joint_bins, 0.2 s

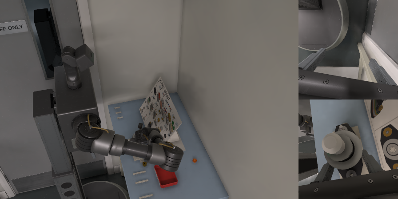R joints 72 22 -113 121 -38 -28 81, 336 -13 915, -1 50 -87, 100 1 0, 66. L joints -38 10 -10 84 0 -39 2, 71 274 588, 9 0 -100, 21 98 2, 110. Torso joints 865. Camera 113 -1164 2381, 18 71 -68, 97 -26 -1

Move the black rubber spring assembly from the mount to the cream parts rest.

128 127 128 127 128 128 128 153 128 128 128 128 128 128 128 255 128
